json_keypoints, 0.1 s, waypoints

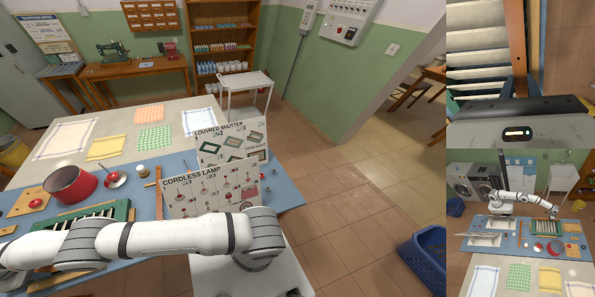R 231 735 60, 0 0 -100, -100 2 0, 27. Base. Camera -2 125 772, 63 -21 -75, -32 -95 0
{"arm": {"points": [231.4, 735.3, 180.3, 254.9, 734.4, 60.3, 208.0, 735.4, 60.3]}, "base": [0.0, 0.0, 0.000]}

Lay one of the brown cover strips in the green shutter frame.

{"arm": {"points": [231.0, 733.7, 175.0, 240.9, 733.6, 55.0, 220.9, 733.9, 55.1]}, "base": [-0.2, 0.0, 0.000]}
